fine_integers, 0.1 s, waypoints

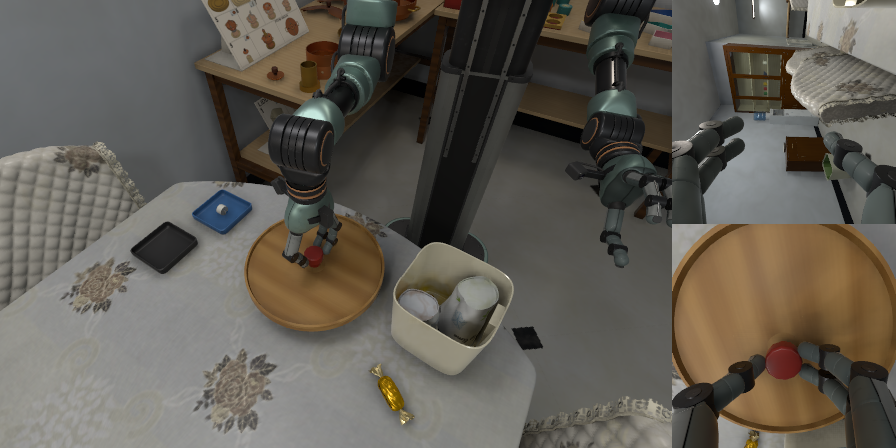R 490 -228 87, 0 1 -100, -93 37 0, 29, tips 0 -25 145, 12 21 146, -12 21 147. L 417 232 220, 100 5 -4, -4 0 -100, 75, tips 0 47 145, 12 -46 147, -12 -46 147. Base. Camera 852 -51 611, -62 -23 -75, -33 94 -1
49035,-22791,8655,-17535,26004,61,2946,0,-2542,14548,1151,2097,14632,-1152,2131,14669,41687,23191,22013,-12595,12025,-11550,7545,0,4697,14518,1151,-4558,14670,-1152,-4559,14670,0,0,0

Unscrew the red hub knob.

49082,-22739,8494,-8805,30112,-4,3571,0,-2741,14546,1152,2580,14637,-1152,2600,14672,41776,23220,21945,-12682,12010,-11579,7563,0,4703,14514,1151,-4563,14646,-1151,-4563,14646,4,33,12
